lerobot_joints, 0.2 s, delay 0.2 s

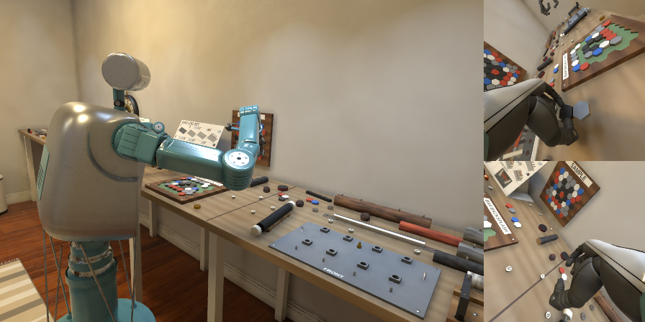R joints 84 50 -46 107 71 -83 19, 582 -221 189, 4 2 -100, 88 48 4, 23, tips 17 21 106, 16 73 107, 6 44 74. L joints 65 80 -55 102 110 -58 -46, 497 361 52, 2 -4 -100, -53 84 -4, 15, tips 17 -25 107, 18 -67 108, 7 -44 64. Torso joints 179. Base. Camera -157 -1073 446, 60 76 -22, 79 -61 5
{"right_j1.pos": 84.2, "right_j2.pos": 49.7, "right_j3.pos": -46.2, "right_j4.pos": 106.7, "right_j5.pos": 70.6, "right_j6.pos": -83.1, "right_j7.pos": 19.1, "right_grip.pos": 24, "right_thumb_x.pos": 16.7, "right_thumb_y.pos": 20.5, "right_thumb_z.pos": 106.2, "right_index_x.pos": 16.5, "right_index_y.pos": 73.3, "right_index_z.pos": 107.4, "right_middle_x.pos": 6.1, "right_middle_y.pos": 43.7, "right_middle_z.pos": 73.9, "left_j1.pos": 65.0, "left_j2.pos": 79.6, "left_j3.pos": -55.0, "left_j4.pos": 101.7, "left_j5.pos": 110.1, "left_j6.pos": -57.7, "left_j7.pos": -46.1, "left_grip.pos": 16, "left_thumb_x.pos": 17.3, "left_thumb_y.pos": -25.1, "left_thumb_z.pos": 106.7, "left_index_x.pos": 17.7, "left_index_y.pos": -67.3, "left_index_z.pos": 107.9, "left_middle_x.pos": 6.6, "left_middle_y.pos": -43.6, "left_middle_z.pos": 64.1, "t1.pos": 179.0, "forward.pos": 0.0, "left.pos": 0.0, "turn_left.pos": 0.0}

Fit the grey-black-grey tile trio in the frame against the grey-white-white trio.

{"right_j1.pos": 84.3, "right_j2.pos": 49.7, "right_j3.pos": -46.1, "right_j4.pos": 106.7, "right_j5.pos": 70.7, "right_j6.pos": -83.1, "right_j7.pos": 19.1, "right_grip.pos": 24, "right_thumb_x.pos": 16.6, "right_thumb_y.pos": 20.2, "right_thumb_z.pos": 106.6, "right_index_x.pos": 16.4, "right_index_y.pos": 73.4, "right_index_z.pos": 107.3, "right_middle_x.pos": 6.1, "right_middle_y.pos": 43.8, "right_middle_z.pos": 73.7, "left_j1.pos": 72.7, "left_j2.pos": 74.1, "left_j3.pos": -60.5, "left_j4.pos": 119.6, "left_j5.pos": 84.2, "left_j6.pos": -53.8, "left_j7.pos": -3.2, "left_grip.pos": 0, "left_thumb_x.pos": 17.9, "left_thumb_y.pos": -35.6, "left_thumb_z.pos": 102.3, "left_index_x.pos": 19.3, "left_index_y.pos": -56.1, "left_index_z.pos": 103.2, "left_middle_x.pos": 6.6, "left_middle_y.pos": -44.6, "left_middle_z.pos": 63.1, "t1.pos": 178.6, "forward.pos": 0.1, "left.pos": -0.2, "turn_left.pos": 0.0}
